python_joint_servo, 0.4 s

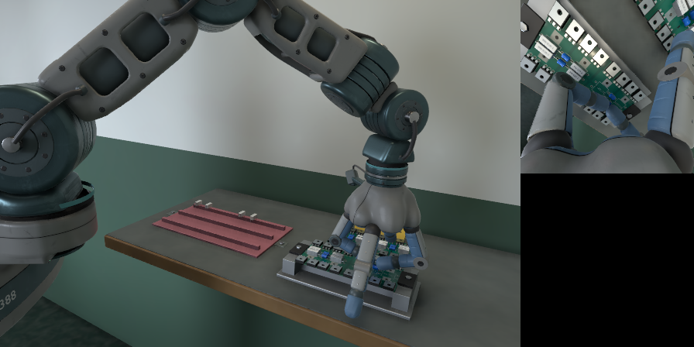R joints -1 -9 43 85 -3 51 46, 678 93 31, 2 4 -100, 83 -56 0, 1, tips 0 -10 128, 121 0 141, 0 11 127, -118 0 143. Torso joints 557. Base. Camera 455 -417 341, 6 96 -27, 100 -6 3
arm.servo_j([-0.010, -0.161, 0.744, 1.477, -0.052, 0.892, 0.806])
arm.gripper.move(0.001)
arm.move_thumb(0.000, -0.010, 0.128)
arm.move_index(0.121, 0.000, 0.141)
arm.move_middle(0.000, 0.011, 0.127)
arm.move_ring(-0.118, 0.000, 0.143)
torso.move(0.557)
base.move(0.000, 0.000, 0.000)

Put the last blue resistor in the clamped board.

arm.servo_j([-0.010, -0.161, 0.753, 1.481, -0.051, 0.878, 0.805])
arm.gripper.move(0.000)
arm.move_thumb(0.000, -0.009, 0.127)
arm.move_middle(0.000, 0.010, 0.126)
